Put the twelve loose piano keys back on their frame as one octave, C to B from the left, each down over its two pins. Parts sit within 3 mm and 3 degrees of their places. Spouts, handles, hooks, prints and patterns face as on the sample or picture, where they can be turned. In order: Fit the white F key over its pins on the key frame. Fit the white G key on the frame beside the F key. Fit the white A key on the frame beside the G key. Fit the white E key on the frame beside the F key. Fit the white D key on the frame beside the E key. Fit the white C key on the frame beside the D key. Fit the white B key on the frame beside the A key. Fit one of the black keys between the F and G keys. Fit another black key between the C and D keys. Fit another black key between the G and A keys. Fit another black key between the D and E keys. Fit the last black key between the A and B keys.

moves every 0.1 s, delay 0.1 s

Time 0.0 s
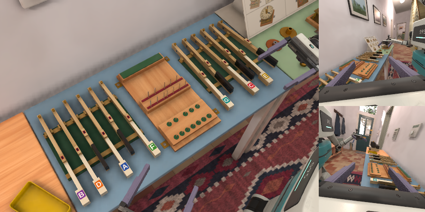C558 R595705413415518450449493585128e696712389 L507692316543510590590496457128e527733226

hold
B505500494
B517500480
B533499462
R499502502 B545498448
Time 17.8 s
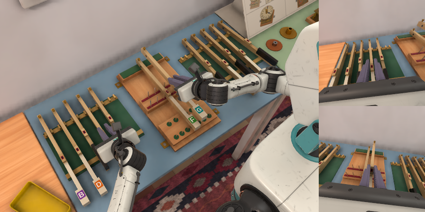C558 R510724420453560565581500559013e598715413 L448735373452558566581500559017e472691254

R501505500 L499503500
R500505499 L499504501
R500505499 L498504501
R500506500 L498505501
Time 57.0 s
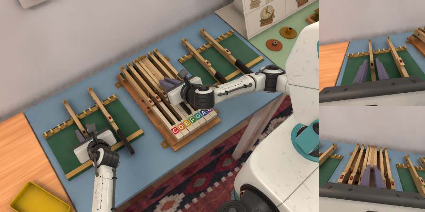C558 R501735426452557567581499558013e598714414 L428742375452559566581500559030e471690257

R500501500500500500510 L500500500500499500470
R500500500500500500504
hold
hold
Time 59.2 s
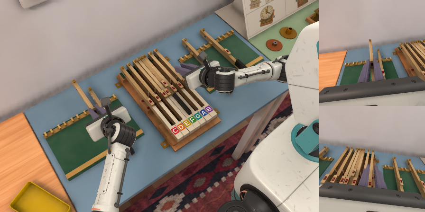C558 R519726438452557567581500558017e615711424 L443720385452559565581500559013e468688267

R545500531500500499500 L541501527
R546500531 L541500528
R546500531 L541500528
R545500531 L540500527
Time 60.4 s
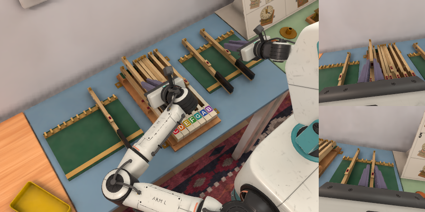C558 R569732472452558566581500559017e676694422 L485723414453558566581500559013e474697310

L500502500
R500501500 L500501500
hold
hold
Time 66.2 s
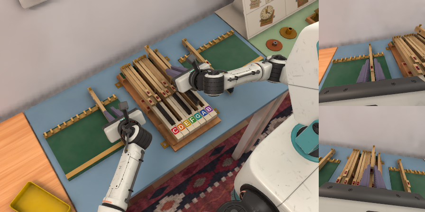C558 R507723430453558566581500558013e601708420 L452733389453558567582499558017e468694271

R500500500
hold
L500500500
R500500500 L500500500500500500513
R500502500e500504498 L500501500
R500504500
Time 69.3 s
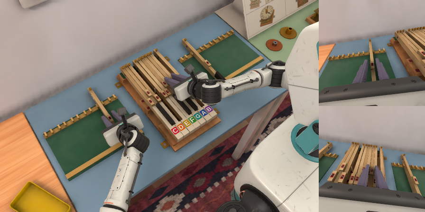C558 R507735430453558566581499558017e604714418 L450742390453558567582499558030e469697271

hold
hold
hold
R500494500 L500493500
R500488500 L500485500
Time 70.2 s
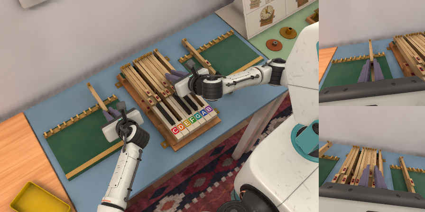C558 R507728430453558566581499559017e603711420 L451732390453558567582499558013e468694272

R523495515500501500500 L527475518e498497529
R531499521 L535483524e500502538
R537500525499501500500 L539490528e503505543
R541501526 L541497529e508507548
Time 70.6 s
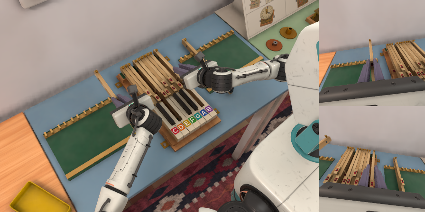C558 R517726436453558566582499558017e612710424 L462721398453558566582499558013e467691283

R541501526500501500500 L542500529501499500500e511507548
R541503526 L541501528
R538507525500501499500 L538502526
R534512522 L534504522
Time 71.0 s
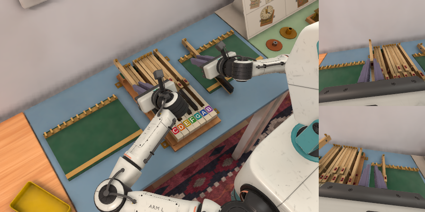C558 R535726448454559567582500557017e633709429 L480721411453558566581499559013e471694304

R525515517500501500500 L525506516
R516515511 L515506511500500500500
R507512505 L507505505
R502509501 L502503502
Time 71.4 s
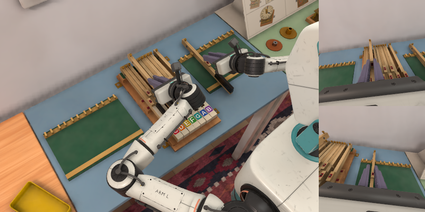C558 R546732456455559567583500556017e648707428 L491723419452558566581499559013e477696316

R501505500
hold
hold
hold
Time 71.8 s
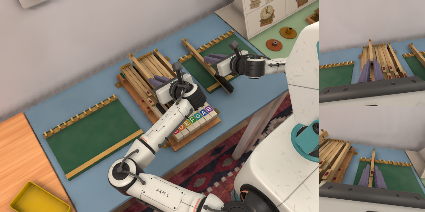C558 R547735456455559567583500556017e649708428 L492724419453558566581499559013e477697317

R499500500500501500513 L500501499
L500503499
R500502501 L500504499
R501504502 L501505500500499500500
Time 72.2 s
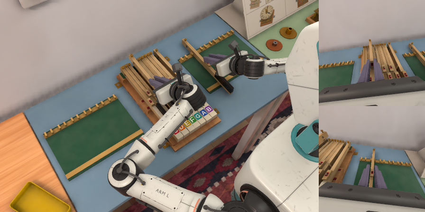C558 R547735456455559567583500555017e649708428 L492724419453558566581499559013e477697316

R501505502 L501506500
R500504502 L500506500
R500504502 L500505500
R500505502 L500505500
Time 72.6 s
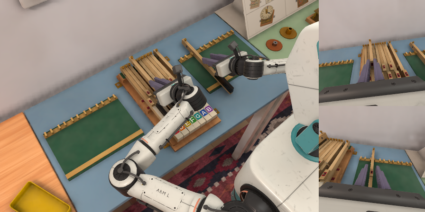C558 R547737457455559567583500555030e649709427 L492727419452558566580499559013e478698316

R500505502 L500505500
R500505502 L500506500
R500505501 L500506500
R500504501 L500505500
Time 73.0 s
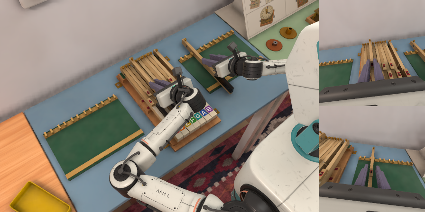C558 R547739458456559567583500555030e650709427 L492729419452558566581499559013e478699316

R500504501 L500505500
R500504501 L500506500
R500504500 L500506500
R500504500 L500505500
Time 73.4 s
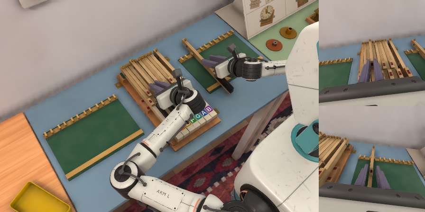C558 R547741458456559567583499555030e650710427 L492732419452558566580499559013e478701316

R500504500 L500505500
R500503500 L500505500
R500502500 L500505500
L500504500
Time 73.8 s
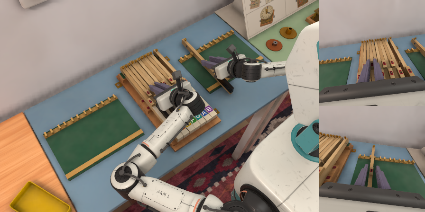C558 R547742458456559567583499555030e650710426 L492734419452558566581499559013e478702315

L500502500500500500500
hold
hold
R500500500500500500470 L500500500500500500510
L500500500500500500504
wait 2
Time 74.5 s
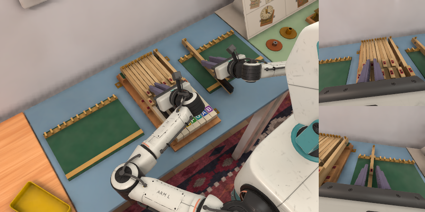C558 R547742458456559567583500555030e650710426 L492735419452558566581499559013e478702315

hold
hold
hold
hold
R500493500 L500496500
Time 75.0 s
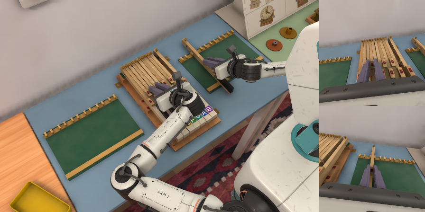C558 R547742458456559567583499555013e650710426 L492735419452558566581499559017e478702315

R500486500 L500490500
R499476499 L500483499
R497469498 L499478498
R492466495 L496474493
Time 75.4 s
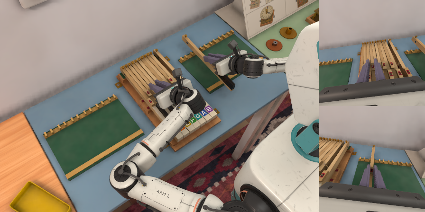C558 R547736458456559567583500555013e649708427 L492731419452558566581499559017e478700316

R487467491500499500500 L493473486500501500500
R479474485 L487474474
R472482481 L481476463499501500500
R468491478500499500500 L478482457499502500500
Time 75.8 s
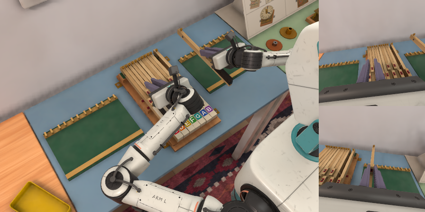C558 R541723454455559567583500556013e640705430 L489719412453558566581499558017e473695310

R467497477 L477489454499503499500
R467500476501499500500e460507492 L476495452
R467501476501498500500 L476499452499502500500
R469503478 L478500456499502500500
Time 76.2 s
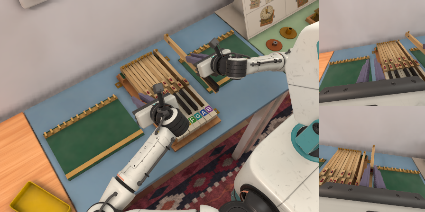C558 R527720444454559566582499557013e621706428 L479713392455559567583499556017e467690286

R473504481500499501500 L480500461499502500500
R480506486 L485500471
R487506492 L491500481
R494504496 L495501491
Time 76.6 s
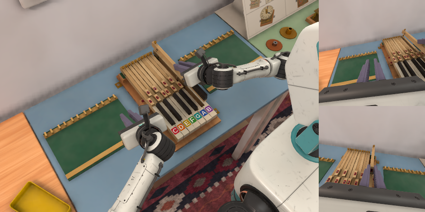C558 R514723435453559566581499558013e609708424 L470713374457560568585500553017e468685261

R498503499 L498501497
R500502500
hold
hold
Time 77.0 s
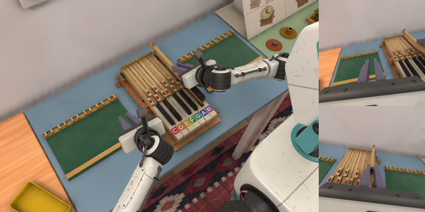C558 R513724434453559566581500558013e608708423 L469714372457560568585500553017e469684258

hold
R500502500
R500504500
R501505500
R501505500
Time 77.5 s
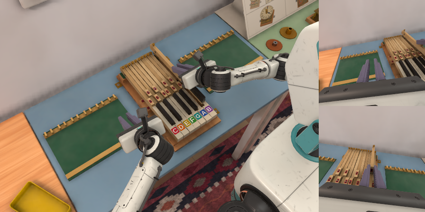C558 R513725434453559566581500558013e608709423 L469714372457560568585500553017e469684258

R500505500
R500505500
R500506500
R500505500
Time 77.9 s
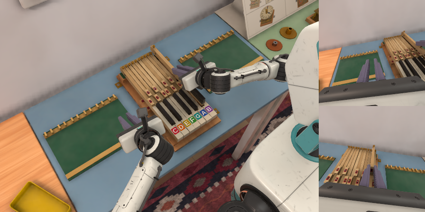C558 R513727434453559566581500558013e609710423 L469714372457560568585500553017e469684258

R500505500
R500506500
R500506500
R500506500
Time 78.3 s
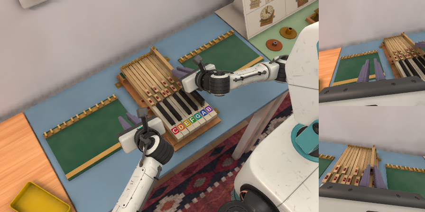C558 R513729434453559566581500558013e610711423 L469714372457560568585500553017e469684258

R500505500
R500505500
R500505500
R500505500
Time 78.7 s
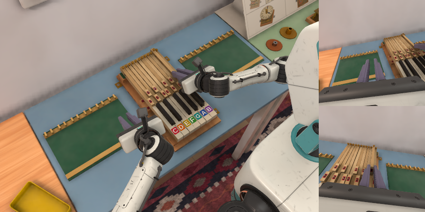C558 R513732434453559566581500559013e610712422 L469714372457560568585500553017e469684258

R500505500
R500506500
R500505500
R500503500
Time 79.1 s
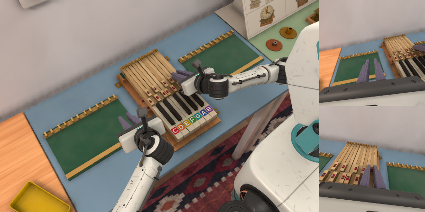C558 R513735434453559566581500558013e611713422 L469714372457560568585500553017e469684258

hold
hold
R500501500499500499510
R500501499500500499504
R500501499500500500500
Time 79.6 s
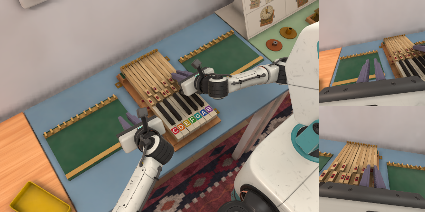C558 R513735434453559566581500558013e611713422 L469714372457560568585500553017e469684258

hold
hold
hold
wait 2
R500495500
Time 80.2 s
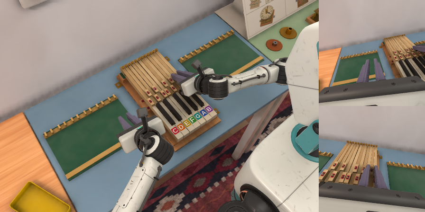C558 R513735434453559566581500558017e611713422 L469714372457560568585500553017e469684258

R500489500
R500483500
R500481501
R500487500
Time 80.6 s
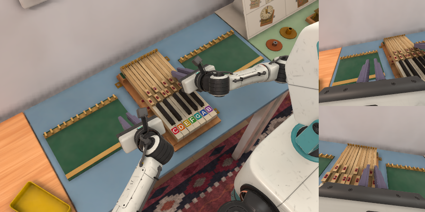C558 R513730434453559566581500559017e610711422 L469714372457560568585500553017e469684258

hold
hold
hold
R503497500500500500540 L500500500500501500540
R508494499500500500540 L500500500500501500540
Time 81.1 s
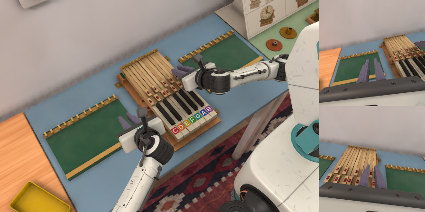C558 R513728434453559565581500558017e609710423 L469714372457560568585500553017e469684258

R519489496500499500540 L500500500500500499540
R530486494500498500540 L500500500500499499540
R538483492499497500540 L500499500500500500540
R541482491499497499537 L500499500500500501540
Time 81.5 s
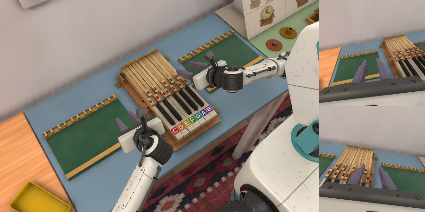C558 R521723433452559565580500560053e614709425 L469714372458560568585499553036e469684257

R542483491500498499500 L500500500500500500534
R541485492500498499500
R533489493
R523493495499499499500
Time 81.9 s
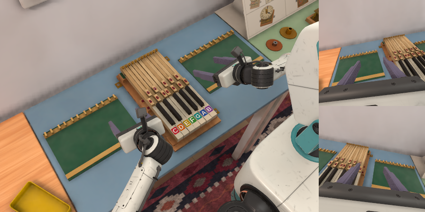C558 R541715429449560562577500564090e628706429 L469714372458560568585500553090e469683257

R512497498e508502500 L499500500
R504499500e502503499
R501500500
hold
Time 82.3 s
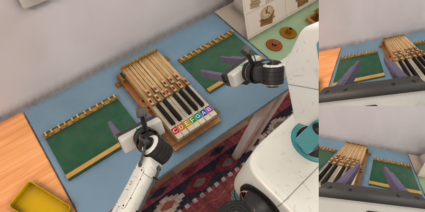C558 R546713428449560561577500564090e632706430 L469713372458560568585500553090e469683257

hold
hold
hold
hold
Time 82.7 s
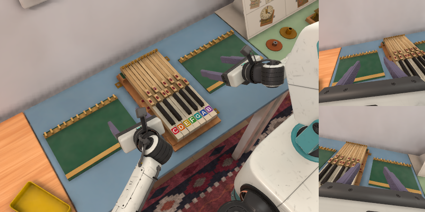C558 R546713428449560561577500564090e632706430 L469714372458560568585500553090e469683257

hold
hold
hold
hold
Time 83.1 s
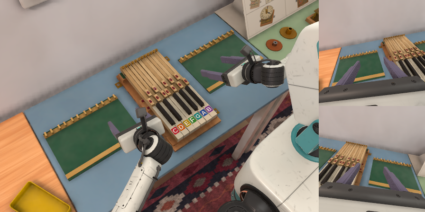C558 R546713428449560561577500564090e632706430 L469714372458560568585500553090e469683257

done
